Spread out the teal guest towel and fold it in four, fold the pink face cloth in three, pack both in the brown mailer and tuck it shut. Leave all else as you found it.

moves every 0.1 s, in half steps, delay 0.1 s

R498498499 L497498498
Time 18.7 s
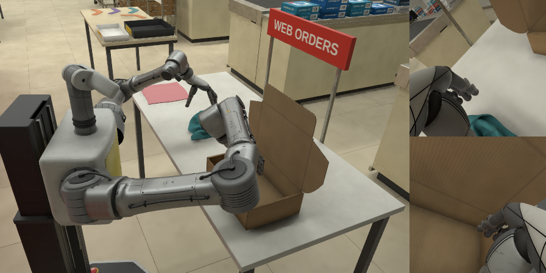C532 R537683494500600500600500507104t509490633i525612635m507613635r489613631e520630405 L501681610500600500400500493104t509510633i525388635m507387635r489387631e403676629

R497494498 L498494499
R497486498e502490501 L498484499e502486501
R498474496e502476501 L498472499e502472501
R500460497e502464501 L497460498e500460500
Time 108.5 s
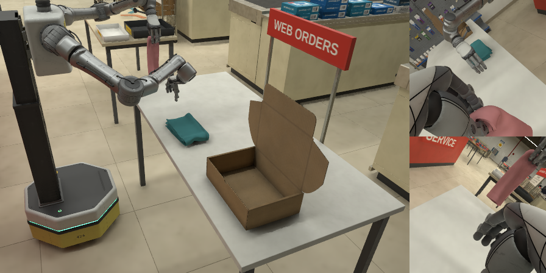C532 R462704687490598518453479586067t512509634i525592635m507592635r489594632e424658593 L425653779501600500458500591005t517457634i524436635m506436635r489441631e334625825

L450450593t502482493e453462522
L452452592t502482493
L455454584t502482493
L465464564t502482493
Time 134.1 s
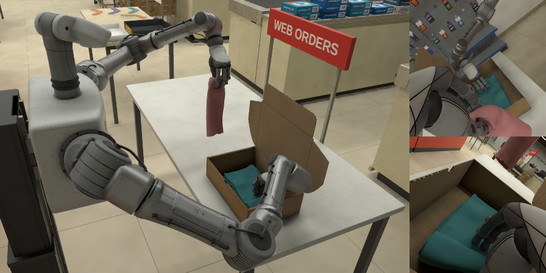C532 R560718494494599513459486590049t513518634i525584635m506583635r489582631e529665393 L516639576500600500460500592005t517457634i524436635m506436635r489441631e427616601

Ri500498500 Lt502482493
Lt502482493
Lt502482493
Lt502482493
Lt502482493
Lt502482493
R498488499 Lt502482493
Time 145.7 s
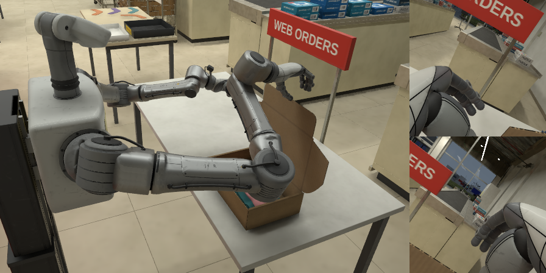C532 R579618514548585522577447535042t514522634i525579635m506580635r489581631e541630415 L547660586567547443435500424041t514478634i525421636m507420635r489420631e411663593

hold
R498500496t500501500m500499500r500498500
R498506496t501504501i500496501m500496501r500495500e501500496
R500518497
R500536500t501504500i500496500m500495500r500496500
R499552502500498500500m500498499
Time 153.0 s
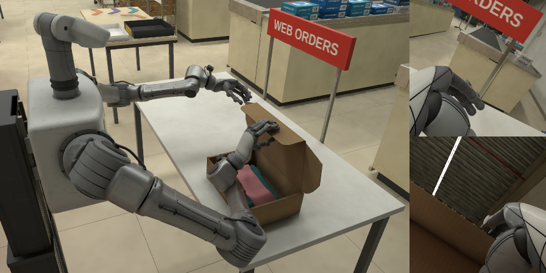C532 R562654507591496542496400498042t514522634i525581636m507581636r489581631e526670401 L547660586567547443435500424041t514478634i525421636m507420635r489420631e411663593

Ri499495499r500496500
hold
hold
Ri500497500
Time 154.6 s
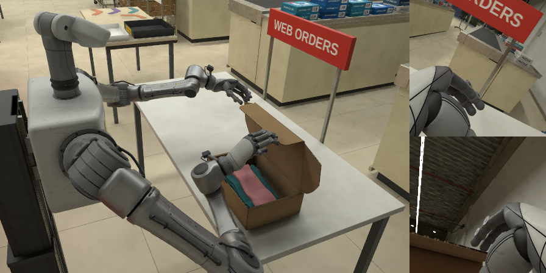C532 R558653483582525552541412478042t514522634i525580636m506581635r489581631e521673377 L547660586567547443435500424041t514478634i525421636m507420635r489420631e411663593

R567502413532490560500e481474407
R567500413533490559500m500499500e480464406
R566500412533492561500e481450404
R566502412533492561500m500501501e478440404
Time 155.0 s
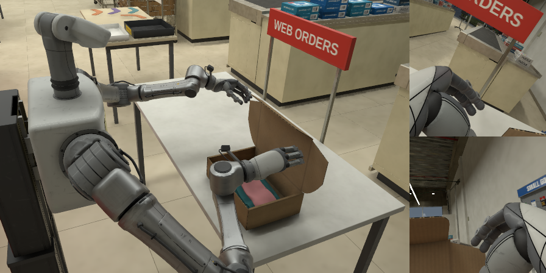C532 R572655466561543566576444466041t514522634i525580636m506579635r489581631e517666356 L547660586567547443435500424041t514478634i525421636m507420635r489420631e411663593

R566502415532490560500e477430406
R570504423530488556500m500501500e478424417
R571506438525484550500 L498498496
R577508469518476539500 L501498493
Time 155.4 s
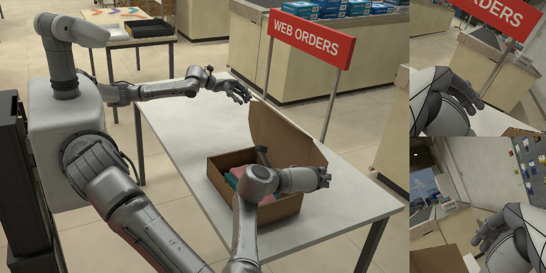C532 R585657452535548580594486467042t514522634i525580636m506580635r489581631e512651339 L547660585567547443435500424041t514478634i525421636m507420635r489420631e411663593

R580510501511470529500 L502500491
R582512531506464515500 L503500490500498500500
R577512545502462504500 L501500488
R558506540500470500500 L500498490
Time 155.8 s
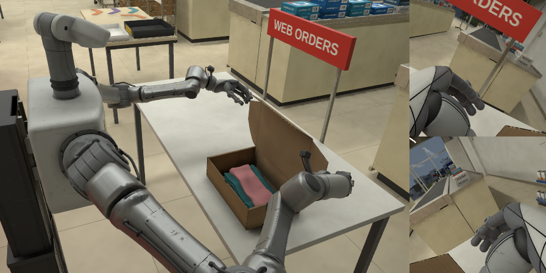C532 R600660457507546588600501492042t514522634i525580636m506580635r489581631e519641343 L548660583568547443436500423041t514478634i525421636m507420635r489420631e412665592

R536500525500482497500 L498496493
R517498511 L495496496500500500500
R503498502498498499500
L498498499
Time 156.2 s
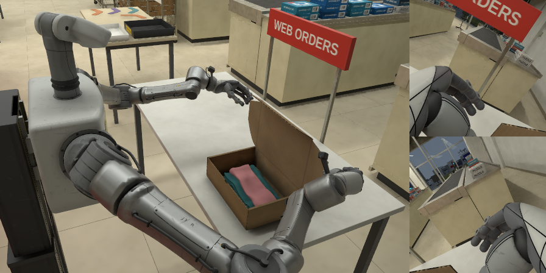C532 R605660461500546589600500500042t514522634i525580636m506580635r489581631e523637347 L548660582568547443436500423041t514478634i525421636m507420635r489420631e412665592

hold
hold
hold
R499498502e505496506 L496498502
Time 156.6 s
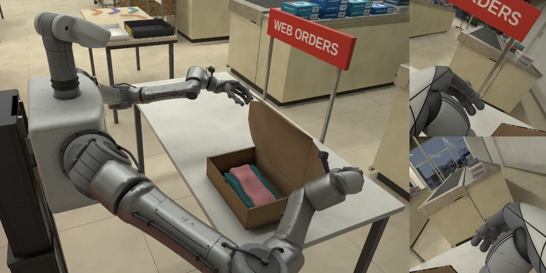C532 R605660461500547588600500500042t514522634i525580636m506580635r489581631e524636347 L548660583568547443436500423041t514478634i525421636m507420635r489420631e412665592

R498498503e505496506
Re505498506 L496498502
hold
hold
Ri500499500 Li500501500r500501500
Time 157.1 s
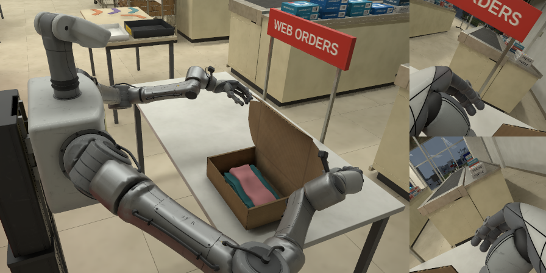C532 R605660461500547588600500500042t514522634i525580636m506580635r489581631e524636347 L548660583568547443436500423041t514478634i525421636m507420635r489420631e412665592

R492498507t500503501i500495500m500496500r500497500 L502498491t501497500i500505499m500504500r500504500
R488498516t501504501i500494500m500495500r500496500 L506498482t501496500i500506499m500505500r500505500
R478498531t501504500m500495500r500496500 L514498463t501496500i500504500m500505500r500504500
R473498545500502500500m500499500r500496500 L522498449500502500500t499500500i500499500m500499500
R467498553t501507499i500496499m500498500 L525498441t500496500i500502500m500501500r500501500e540516481
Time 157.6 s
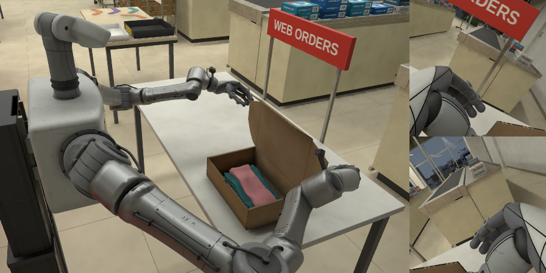C532 R602660466500547588600500500032t514526634i525574636m506575635r489576631e525640350 L550660578568547443436500423032t515474634i525426635m507425635r489425631e416668589

R467498553501502498500t500499500i500499500m501500500 L524498443t500500501i500501500
R474498540t500504499i500498499m500498499 L517498455t500499500i500499500m500501500
R483498525t500499500i500502500m500499500 L509498472t500494499i500503500m500502500
R491496511500500500500 L503498487t500499500i500500501m500501500
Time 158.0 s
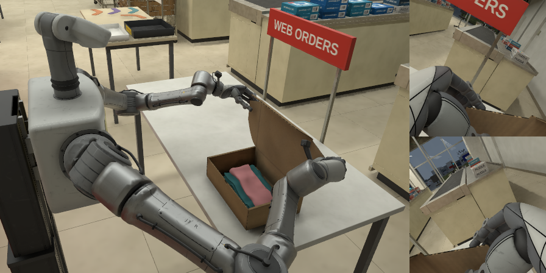C532 R597660475501547588600500499027t515529634i525571635m506574635r489574631e526645355 L555660568567547443435500424031t515473634i525426635m507426635r489426631e422671586

L499498494
Li500499500
Ri500499500m500499500r500499500 Lt500499500i500504499m500501500r500502500
Rt500503500i500496500m500495500r500496500 Lt501495500i500507499m500505500r500505500
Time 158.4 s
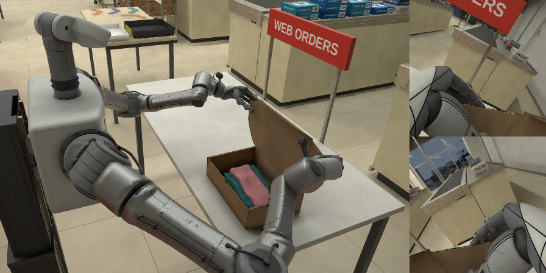C532 R596660476501547588600500499029t515528634i525573635m506573635r489574631e526645355 L555660567567547443435500424028t515472634i525428635m507427635r489426631e423671586

Li500505500r500505500
Ri500496500m500495500r500496500 Lt501495500i500504500m500505500r500505500
Rt500503500i500496500m500495500r500496500 Lt501496500i500504500m500505500r500505500
Ri500496500m500495500r500496500 Lt501496500i500505500m500505500r500505500
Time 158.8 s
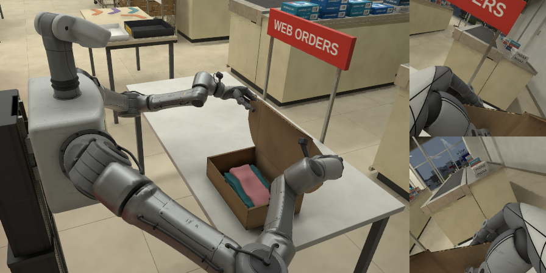C532 R596660476501547588600500499020t515531634i525568635m506567635r489569631e526645355 L555660567567547443435500424016t516466634i525434635m507433635r489433631e422671586

Rt500503500i500496500m500495500r500496500 Lt501496500i500505500m500505500r500505500
Rt500503500i500496500m500495500r500496500 Lt501496500i500505500m500505500r500506500
Rt500503500i500496500m500495500r500496500 Lt501496500i500505500m500505500r500501500
Rt500503500i500496500m500495500r500496500 Lt500501500i500505500m500505500
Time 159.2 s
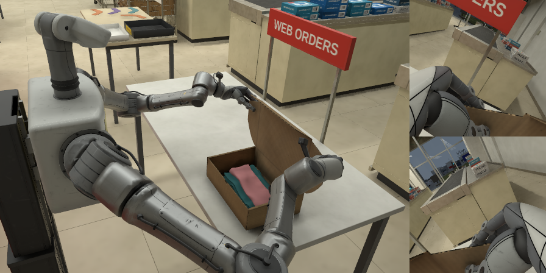C532 R596660476501547588600500499010t516535634i525563635m506560635r489564631e526645355 L555660567567547443435500424006t516462635i525441636m507440635r489437632e422671586

Rt500503500i500495500m500495500r500496500 Li500505500m500505500
Rt501504500i500495500m500496500r500498500 Lt501495498i500501499m500500499r500502499
Rt500499500i500495500r500501500 Lt501489497i499503498m500501498
Rt500502499i500499499m500499499r500499500 Lt502484495i499504497m500503497r500503499
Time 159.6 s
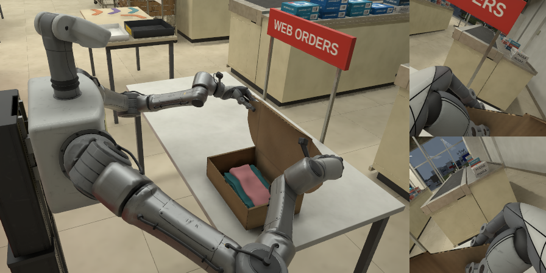C532 R596660476501547588600500499004t516536634i525557635m506556636r489562632e526645355 L555660567567547443435500424002t517461634i525445635m507441635r489436632e422671586

Rt501508498i499498499m500498499r500498499 Lt501486496i499505498
Rt501513497i499496498m500496498 Lt501487496m499505498r500504499
Rt501513496i499495498m500495497r500498499 Lt501488496
Rt501512496i499495498m499493497 Lt500488496
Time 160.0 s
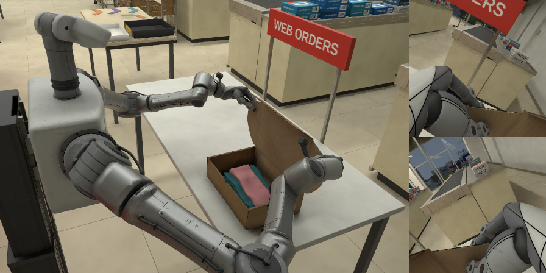C532 R596660476501547588600500499000t517539634i524554634m507557636r489562631e526645355 L555660567567547443435500424000t517459634i525445634m506441635r489437632e423671586

Rt501512496r500497499 Lt500488496
Rt501512496 Lt500488496
Rt500512496m500493497 Lt500488496m500504498
R497498498500502500500t500512496 Lt500488496
R494498498500508500500t500512496 L494498498500494500500t500488496
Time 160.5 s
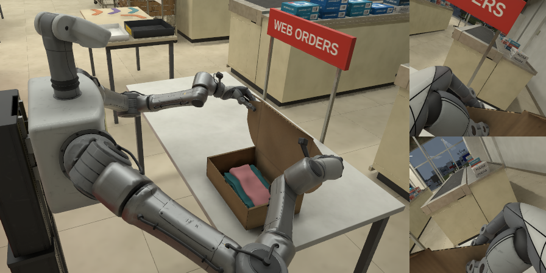C532 R596660476501547588600500499000t517539634i524554634m506556636r489561631e526646355 L555660567567547443435500424000t517459634i524445634m506442635r489437632e422671586

R491500498502516501500t500512496e497524510 L491498495498484499500t500488496
R486500499503530500500t500512496e492548519 L487500490498470496500t500488496
R481500498504544498500t500512496e489570534 L485500486498456496500t500488496r500504499
R476500499507552498500t500513496i500497499e488580549 L485500483496448495500t500488496
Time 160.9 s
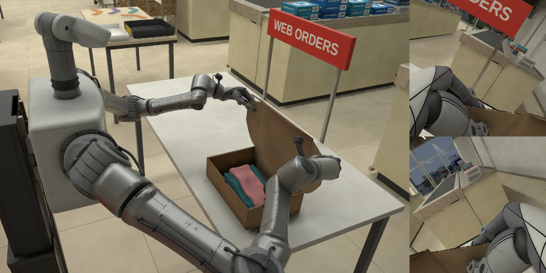C532 R595660476515546588599499484000t517539634i524554634m507556636r489562631e524654358 L554660566575546453447501415000t517460634i524445634m506441635r489437632e424680578

R473502502508556499500t500513496e491578567 L485500481498444493500t499488496r500505498
R469502504510556497500t500513496e493574581 L482500474497444490500t499487496
R464502510509556495500t500513496i499497499 L481502470496444489500t499487496
R458502515511552493500t500513496e479584608 L482502461497448488500t499487496e547540407
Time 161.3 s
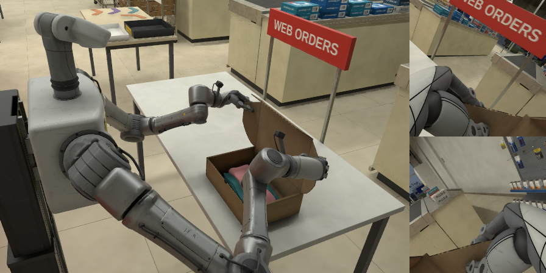C532 R591660475548540578585499448001t517538634i525554634m507556636r489563632e522669372 L551660564590541485483501402001t517460634i525445634m506441635r489436632e432693559

R451504520512546491500t500513496e470584614 L481504452498452486500t499487496e542530413
R440506525512536491500t500512496e455584604 L480506441499464484500t499488496i499506497r500504498
R434512527513524490500t499511497i499495498m499492496e439584592 L475510435499476484500t499490496
R431518520510514490500t499510497e431576563 L468518437501488486500t498491497i498508497m500504499r500501500
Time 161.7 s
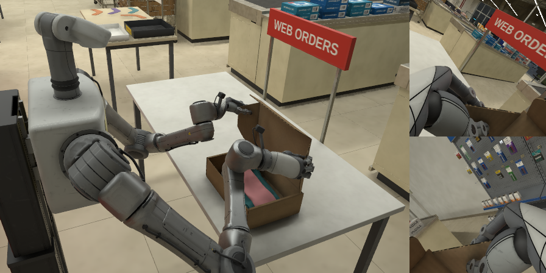C532 R582661477571532563567500425000t517541633i525555635m507556636r489560631e513686391 L547661555594532512513500401000t517457634i525443635m506441635r489439630e437699544

R433526511507506491500t499509497 L463526443501496488500t498491497r500499501
R436534504506500492500t499510496 L460534451502500491500t498491497m500502500
R441542497505498494500t499510496i498493497m500494497e434550494 L459540458502502491500t498491497i498508497m500502499r500501500
R446548491505496494500t499510496i498493497e431548484 L460548464501504493500t498491496
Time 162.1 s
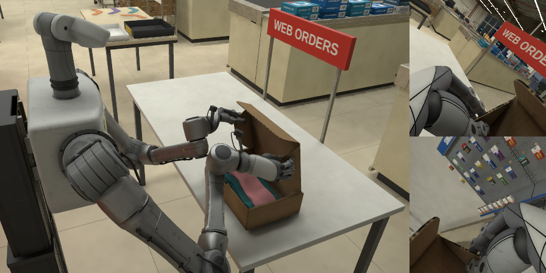C532 R569666478576523561563500422000t517540634i525557635m506556636r489559630e500697393 L538666546596524517518500402001t517458634i525440636m507441636r489439631e428705538

R450552489505496494500t499509497m500493496e439536471 L462554471501506493500t498491497
R456558488504494495500t499509497i499492497e441530465 L463558476502506494500t498492497
R460560489504494495500t499509498m499492496e429534470 L466560479501506496500t497492497i498512495
R465564490504494498500t499509497e424534474 L469564481500508497500t497492497
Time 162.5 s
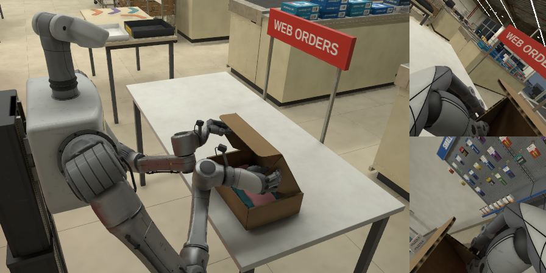C532 R560676474576518563564500423001t517540633i525558635m507557636r489559630e487704387 L529676541597518516516500401001t517457633i525439636m507441636r489440631e415709537

R468564493504494498500t499509497e420530479 L472564484500508497500t497492497
R472564494502494497500t499509497i498490497e426524478 L475564486500508497500t497492498
R475560493501492498500t499509497i498491497e428522482 L480560487500506497500t497492497
R481548495t498509497m500494497e447514487 L486548489501506498500t497492497m500502499
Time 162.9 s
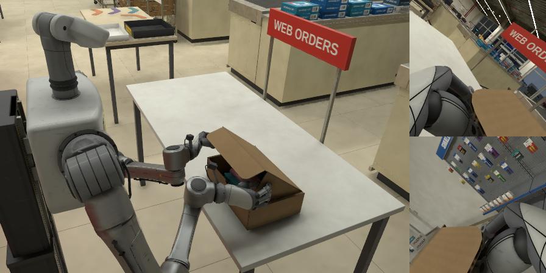C532 R554688471575514565565500424000t517540634i525558636m506555636r489559630e471710382 L523688538598515513513500401001t517458634i525440635m507442635r489440631e403711537

R486530499500496500500t499507498i498493497m500496498 L492530491t498494498i499509497
R492514501t500502499i500498499m500499499 L495516494t499498500i500503499m500501500
R493506502500496500500t500499500i501500500m499500500 Lt500501500i500499500m500499500
Ri500501500m500501500r500501500 Lr500499500
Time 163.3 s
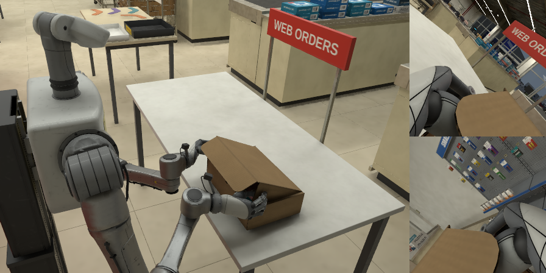C532 R552694471574513566566500425002t517539634i525559636m506556636r489559630e467710381 L522693538598513512512500401002t517458634i525439636m507441635r489440631e400711538

Rt500499500r500502500 Lt500501500i499500500m500499500r500498500
R498500503t500499500i499500500m500501500r500502500 Lt500502500i499500500m500499500r500498500
Rt499497500i500502499m500502499r500504500 Lt499503500i499499499m500497499r500496500
Rt499493500i500507499m500509499r500507500 Lt499507500i500495499m500492499r500493500
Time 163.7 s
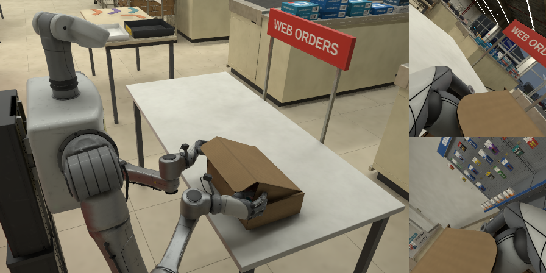C532 R552694471574514566567500426006t517538634i525562636m506558636r489561630e467710381 L522694537598514511511500401006t517460634i525436636m507439636r489439631e400711538

Rt498490501i500512499m500517500r500512500 Lt499509500i500492498m499489499r500491501
Rt499493501i499511499m500514499r500511501 Li500493499m499490500
Rt500497500m500509498r500511501 Lm499493500
Rt500501500i499500500m500500499r499507501 Lt500501501i500500501m500499501r500498500
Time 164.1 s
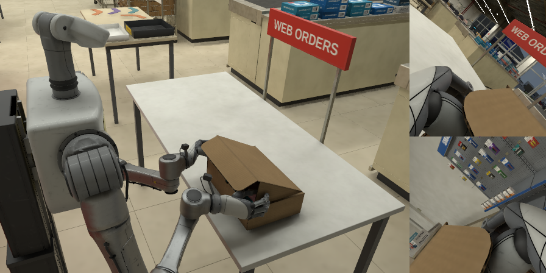C532 R552694471573514567567500426029t515529635i525574635m506574635r489573631e468710381 L522694537598514511511500401025t515468634i525427635m506427635r489430631e400711538

Ri500497501m500496501r499503501 Lt500501501i500502501m500503501
Ri500496501r500496500 Li500503500r500498500
Rr500494500 Li500502500
hold
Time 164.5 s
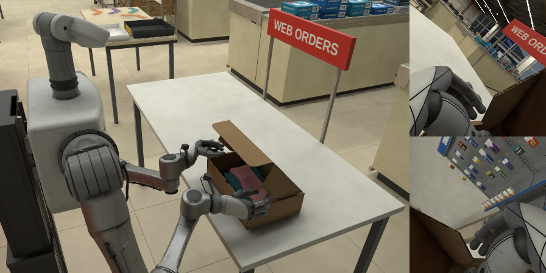C532 R552694471573514567567500426025t515530635i525571636m506572635r488575631e468710381 L522694537598514511511500401025t515470635i525429635m506428636r489429631e400711538

Rr500497500
hold
hold
R485494493r500498499 L486492495r499500500
R471488485 L470486489e483500502
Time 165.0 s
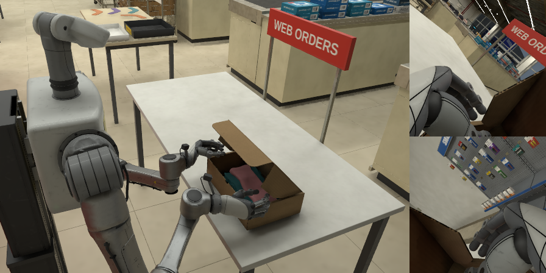C532 R551694471573514567567500426024t515530635i525571636m506571636r488572631e467710380 L521693537598514511511500401024t515470635i525429635m506429636r489428631e400711538

R459478471496496502500 L452478490500504503500e465498513
R463472456494488505500t500499500i500501500m500501500r500501500 L443474501501512508500t500501500i500499500m501499500r500499500e450490529
R500474434484474511500t499496500i500505500m500504500r500505501e523462396 L451474540502524520500t499504500i500495500m501496500r501496500e439468579
R540474422477462517500t499492500i500508500m500508500r500509501e565426358 L467474578504538528500t499508500i500492500m500492500r501493500e437432633
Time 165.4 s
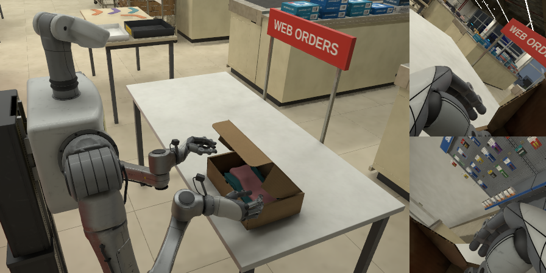C532 R546689462566521572574499432027t515529635i525572636m506572635r488572631e465708368 L511689538598521503503501400027t515471635i525428635m507427636r488427631e390708545

R562468427470454519500t498490500i500510500m500510500r500511500e597390345 L486476596507548536500t498510500i500490500m500490500r500490500e445394672
R563460442467450517500t498489500i500511500m500511500r500511500e610360358 L500474594513552538500t498511500i500489500m500489500r500489500e460360682
R551444466465452513500t498489500i500511500m500511500r500511500e620344388 L516472583523556536500t498511500i500489500m500489500r500489500e483334672
R540432491464454510500t498489500i500511500m500511500r500511500e622336425 L532470573530560533500t498511499i500489500m500489499r500489500e506318652
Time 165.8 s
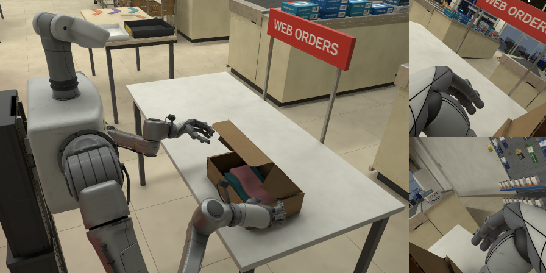C532 R557683451536544582592497462054t513516635i525586636m506586636r488586632e487681340 L511686555584546472465506406054t513484635i525414636m507414636r489414631e381682580

R530424513462456506500t498489499i500511500m500510500r500511500e619334458 L546470561535562530500i500492500e531314626
R528420526462456503500t498490499i500510500m500510500r500510500e612334483 L554470555539564528500m500496500e554312600
R523418533463458502500i500507500m500507500r500507500e600340502 L559472548540562526500e572318574
R520422533463458502500t499496500 L557472547539560525500t500501500e583334549
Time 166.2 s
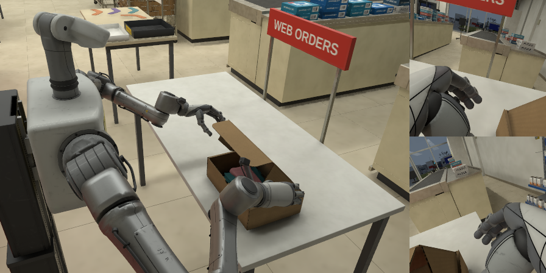C532 R561669456509566575600494493079t511504634i525599636m506599636r488599632e509649335 L521682565555570455426516434069t512491634i525406636m507406635r489406631e391645601

R513426538465460503500 L559472541540560523500e589358529
R507430546465464503500 L561476532541560519500e604374513
R500440556466468504500 L562482521539560515500e611384500
R495450562466470504500 L563488513537556511500
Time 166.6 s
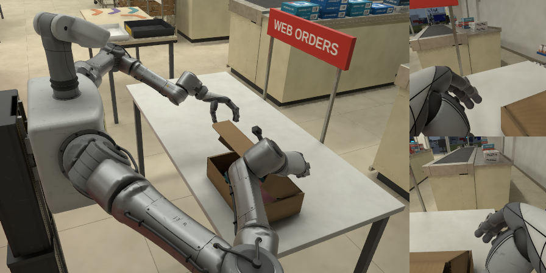C532 R562656465490582556598498520082t511502634i525600636m506600636r488601632e523626344 L532680572525588459404517476069t512492634i525406636m507406636r489406631e410619605

R486460570467474507500 L564494502537554508500
R475470577467476507500 L563500493539554505500
R465478587467480507500 L565504482537554501500
R458484594467484507500 L565512472532554497500
